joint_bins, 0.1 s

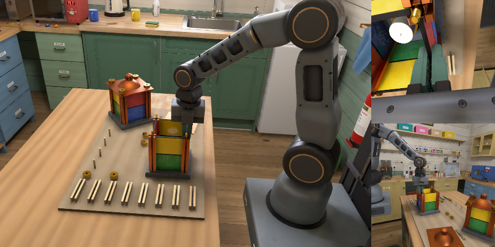R joints 30 7 123 0 50 60, 365 -180 148, 0 0 -100, -100 0 0, 3. Torso joints 512. Base. Camera 363 598 649, 1 -86 -52, -100 -4 5

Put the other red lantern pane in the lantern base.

128 128 128 128 128 128 38 128 128 128 128
